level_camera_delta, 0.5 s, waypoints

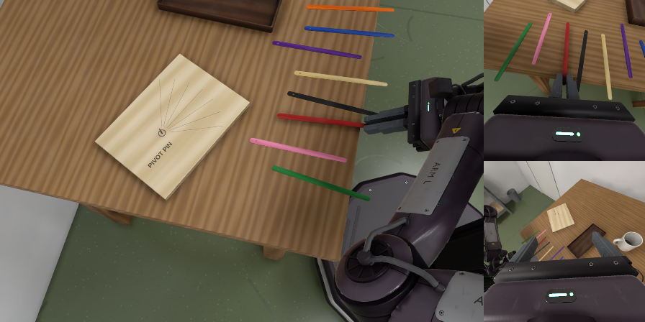R 85 309 642, -59 59 -56, -60 16 79, 110. L 203 676 303, -76 64 12, 15 0 99, 7. Camera 693, -5 94 33, 100 5 0

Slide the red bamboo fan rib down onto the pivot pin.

R500500500500500500500 L429457487500500499493
